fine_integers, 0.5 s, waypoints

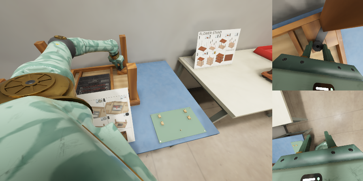R 551 -391 357, 20 -4 -98, -49 -87 -6, 45. L 509 646 74, 24 12 -96, 47 -88 1, 34. Base. Head 48 50. Camera 172 57 545, 43 48 -77, 74 -67 0
55084,-39126,35652,-30106,7975,-3287,4535,50924,64573,7430,-29699,-7370,-4033,3436,0,0,0,8362,8710

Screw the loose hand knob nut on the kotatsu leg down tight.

55106,-39151,35631,-30108,7978,-3285,4535,50888,64781,7355,-30047,11204,-3968,2436,1,-6,-3,8358,8710
